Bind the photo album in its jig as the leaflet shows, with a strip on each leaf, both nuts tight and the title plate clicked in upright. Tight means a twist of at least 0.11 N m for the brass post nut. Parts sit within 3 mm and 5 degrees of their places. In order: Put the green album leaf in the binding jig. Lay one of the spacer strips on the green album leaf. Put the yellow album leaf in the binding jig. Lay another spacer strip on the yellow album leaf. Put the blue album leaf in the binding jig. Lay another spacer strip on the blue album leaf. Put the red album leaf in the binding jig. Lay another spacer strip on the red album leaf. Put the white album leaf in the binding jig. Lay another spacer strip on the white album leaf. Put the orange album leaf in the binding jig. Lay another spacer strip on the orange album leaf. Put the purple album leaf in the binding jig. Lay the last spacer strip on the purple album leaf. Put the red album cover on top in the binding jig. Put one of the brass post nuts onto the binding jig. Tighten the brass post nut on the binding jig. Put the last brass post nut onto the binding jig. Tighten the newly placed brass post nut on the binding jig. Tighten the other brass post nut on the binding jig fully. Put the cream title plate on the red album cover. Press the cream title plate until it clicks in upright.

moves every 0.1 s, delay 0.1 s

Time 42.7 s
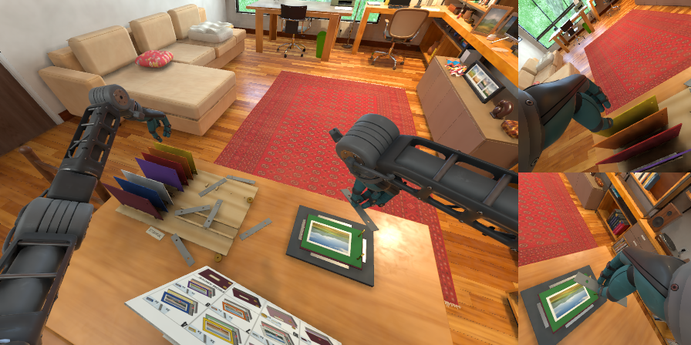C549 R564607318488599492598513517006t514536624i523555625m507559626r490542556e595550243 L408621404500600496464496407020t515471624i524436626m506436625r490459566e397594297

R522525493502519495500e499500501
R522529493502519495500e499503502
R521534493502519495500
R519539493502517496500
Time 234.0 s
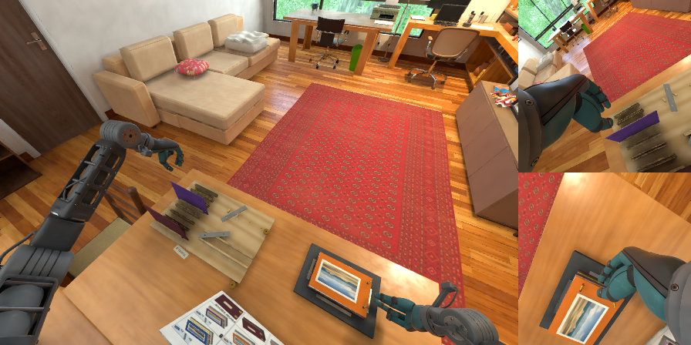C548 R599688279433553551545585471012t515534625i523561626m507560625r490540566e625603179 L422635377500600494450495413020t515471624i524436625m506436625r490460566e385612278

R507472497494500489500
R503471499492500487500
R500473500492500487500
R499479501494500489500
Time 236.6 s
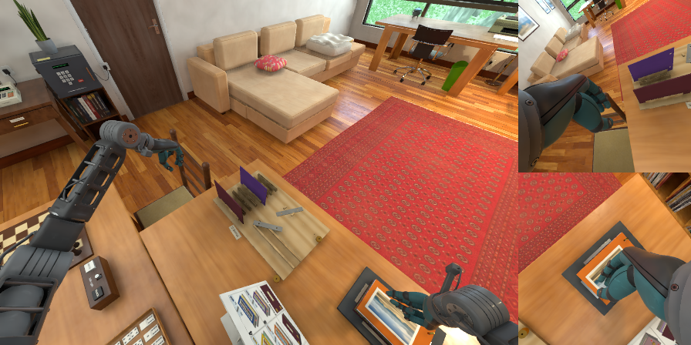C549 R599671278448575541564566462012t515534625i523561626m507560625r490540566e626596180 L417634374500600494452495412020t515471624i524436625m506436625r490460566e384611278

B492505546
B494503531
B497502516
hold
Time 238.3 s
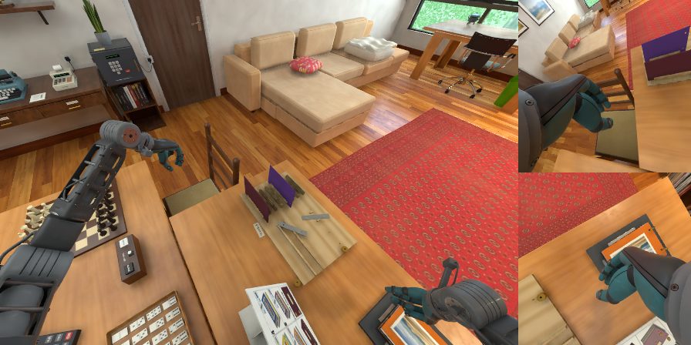C549 R597669277449576540568564464021t515529625i523565626m507565626r490540566e621596180 L417633373500600494450495414020t515471624i524436625m506436625r490460566e379610274

R499484537501484492500
R496484539502482491500
R494486538502482491500
R491488538502483491500
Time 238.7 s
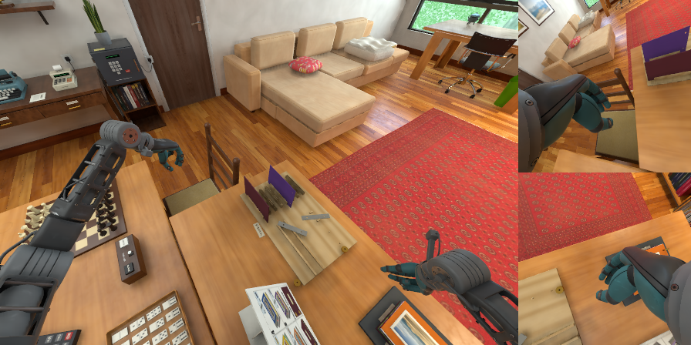C549 R597663291450581530581557483021t515529625i523566626m507565625r490540566e619599193 L417633373500600494450494414020t515471624i524436625m506436625r490460566e379610274

R489489538502483491500
R486491538502482491500
R483494537501482491500
R480496535501483491500
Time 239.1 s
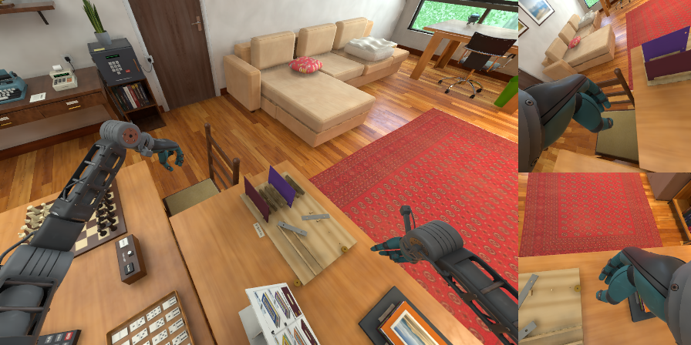C549 R592658306454587519589546506021t515529625i523566626m507565625r490540566e614599207 L417633373500600494450494414020t515471624i524436625m506436625r490460566e379610274

R478498534502483492500
R475501532502483492500
R473504530502483491500
R470506527502483491500
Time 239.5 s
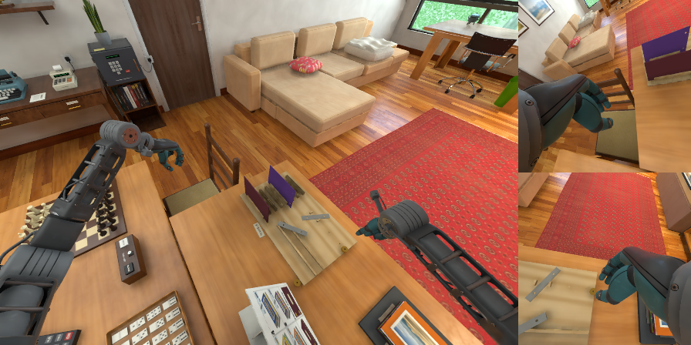C549 R584658320461591510589535530021t515529625i523566626m507565625r490540566e606599221 L417633373500600494450494414020t515471624i524436625m506436625r490460566e379610274

R469508524502482491500
R467510521502482491500
R466512519502483492500
R465514516502483492500
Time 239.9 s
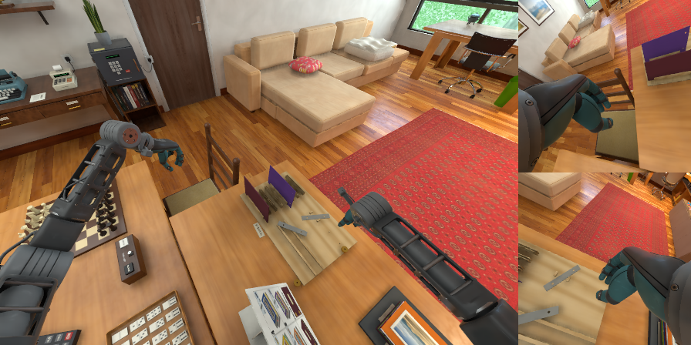C549 R571661330472596503582523553021t515529625i523566626m507565625r490540566e597599231 L417633373500600494450494414020t515471624i524436625m506436625r490460566e379610274

R465515514502482491500
R464517511502482491500
R464518509502483492500
R464519506502483492500
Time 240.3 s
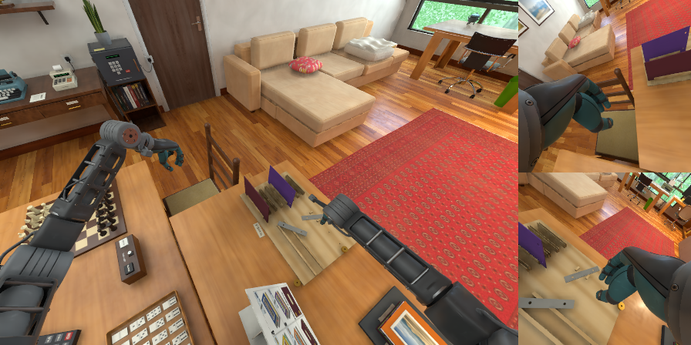C549 R557668336483599500568512573021t515529625i523566626m507565625r490540566e588601238 L417633373500600494450494414020t515471624i524436625m506436625r490460566e379610274

R464519504502483492500
R468519503502484492500
R473517502501487493500
R481512501501491495500
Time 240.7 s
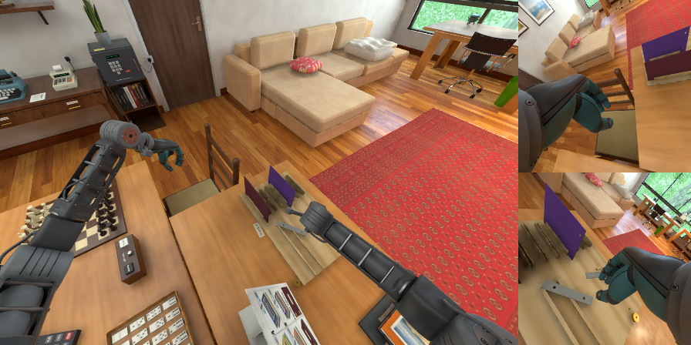C549 R543676339495600499549503587021t515529625i523566626m507565625r490540566e580604242 L417633373500600494450494414020t515471624i524436625m506436625r490460566e379610274

R488507500501494497500
R495503500
R499501500500499500500
hold
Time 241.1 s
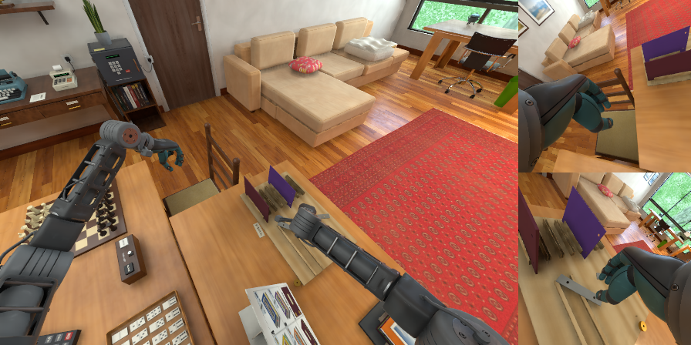C549 R537680339500600500540500592021t515529625i523566626m507565625r490540566e576605243 L417633373500600494450494414020t515471624i524436625m506436625r490460566e379610274

hold
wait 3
R501499500
hold
hold
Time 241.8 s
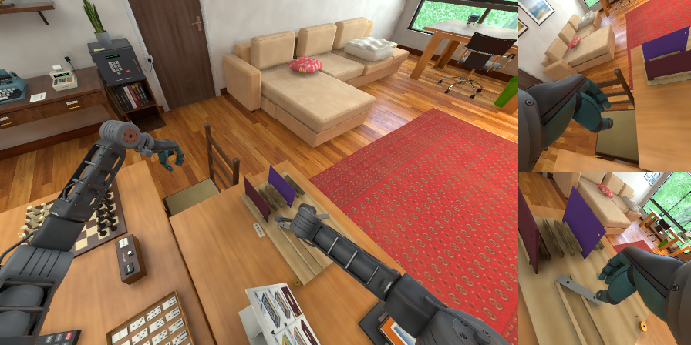C549 R537679339500600500540500592021t515529625i523566626m507565625r490540566e576605243 L417633373500600494450495414020t515471624i524436625m506436625r490460566e379610274

hold
R497503502
R493508503
R488515505
R485520506
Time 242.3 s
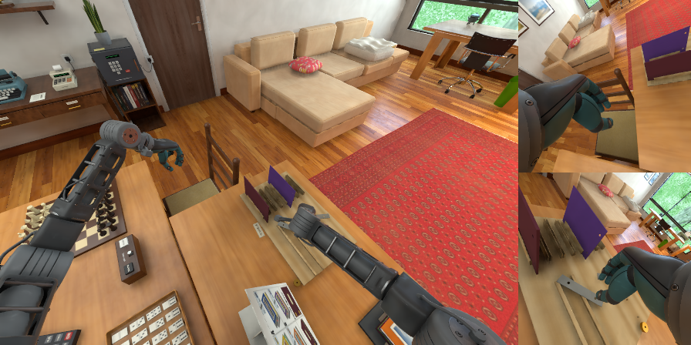C549 R536681339500600500540500592021t515529625i523566626m507565625r490540566e574605244 L417633373500600494450495414020t515471624i524436625m506436625r490460566e379610274

R487522506500500501500
R490521504
R496515502
R499509500501500500500
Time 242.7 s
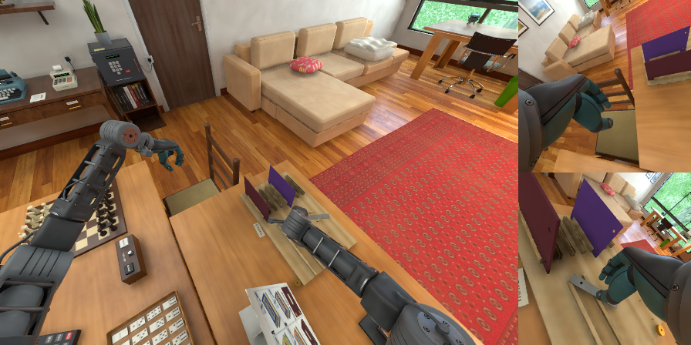C549 R531689342499600500540501592021t515529625i523566626m507565625r490540566e565609246 L417633373500600494450494414020t515471624i524436625m506436625r490460566e379610274

hold
R500501500
hold
hold
hold
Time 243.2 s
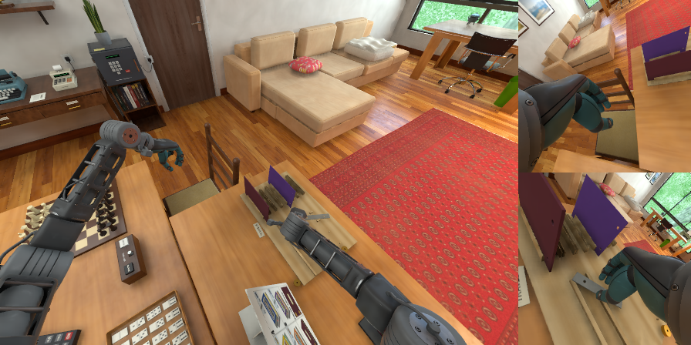C549 R530692342499600501540500592021t515529625i523566626m507565625r490540566e564610245 L417633373500600494450495414020t515471624i524436625m506436625r490460566e379610274

R500500500
R499501500
R499503500
R499505500
R499505500
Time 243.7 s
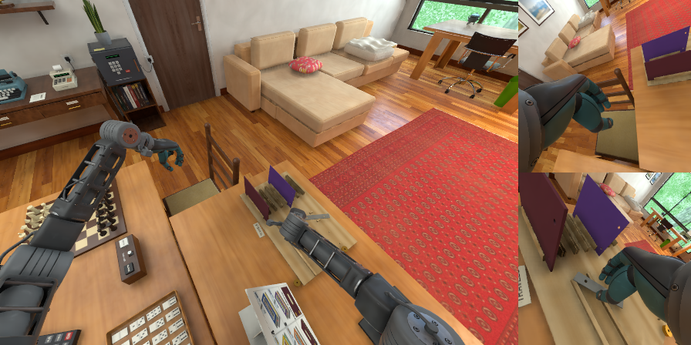C549 R530693342499600501540500592021t515529625i523566626m507565625r490540566e564610245 L417633373500600494450495414020t515471624i524436625m506436625r490460566e379610274

R500505499
R500505499
R500506500
R499505500
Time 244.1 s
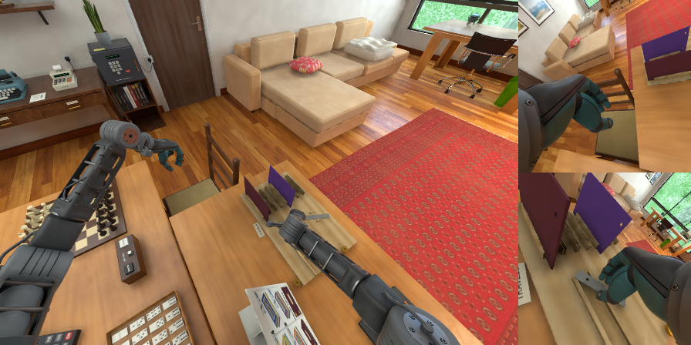C549 R530695342499600501540500592021t515529625i523566626m507565625r490540566e562611245 L417633373500600494450495414020t515471624i524436625m506436625r490460566e379610274

R499505500
R500505500
R500505500
R500504500
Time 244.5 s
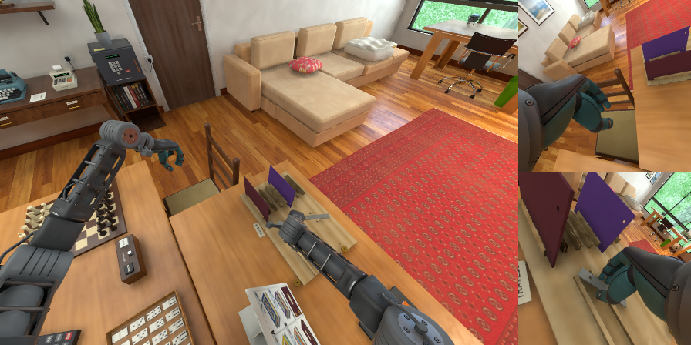C549 R530697342499600501540500592021t515529625i523566626m507565625r490540566e561612245 L417633373500600494450495414020t515471624i524436625m506436625r490460566e379610274

hold
Ri501499499
Ri501498499
hold
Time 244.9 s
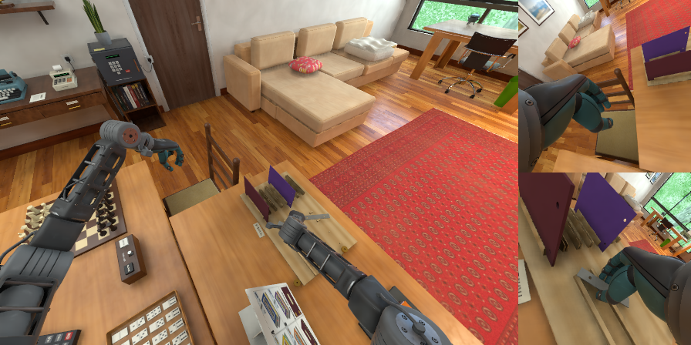C549 R530698342499600501540500591022t515529625i524567625m507565625r490540566e560612245 L417633373500600494450495414020t515471624i524436625m506436625r490460566e379610274

hold
Rt500507500i499500500m500495500
hold
Rt500502499m500499500
